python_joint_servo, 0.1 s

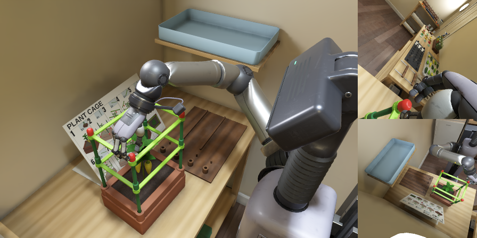R joints 117 34 96 97 -57 -69 -11, 424 56 1153, 1 3 -100, 19 98 3, 23, tips 13 21 105, 20 57 105, 5 58 105, -8 34 55. Torso joints 736. Base. Camera 87 392 1657, 39 -65 -65, -85 -52 1
arm.servo_j([2.050, 0.593, 1.677, 1.691, -0.997, -1.208, -0.192])
arm.gripper.move(0.023)
arm.move_thumb(0.013, 0.021, 0.105)
arm.move_index(0.020, 0.057, 0.105)
arm.move_middle(0.005, 0.058, 0.105)
arm.move_ring(-0.008, 0.034, 0.055)
torso.move(0.736)
base.move(0.000, 0.000, 0.000)

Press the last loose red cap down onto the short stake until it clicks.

arm.servo_j([2.064, 0.582, 1.682, 1.669, -0.983, -1.224, -0.193])
arm.gripper.move(0.024)
arm.move_thumb(0.013, 0.022, 0.105)
